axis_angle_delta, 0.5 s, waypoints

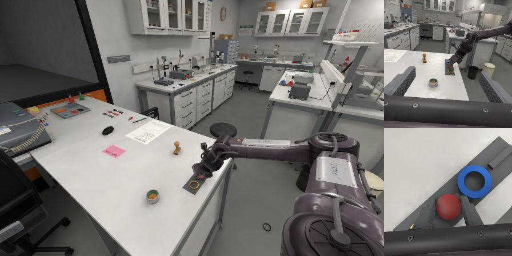R 515 -438 27, 49 -18 -85, -35 -94 0, 43. L 415 99 277, 25 -97 -7, -97 -25 2, 110. Base. Camera 124 -58 605, 66 -55 -51, -64 -77 0

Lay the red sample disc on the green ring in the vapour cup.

right position: 0.4 6.8 4.3; rotation: 0.06 0.46 0.89 9.9; gripper: 3.8
left position: 0.0 0.0 0.0; rotation: -0.51 -0.86 0.06 0.1
base: 0.0 0.0 0.0
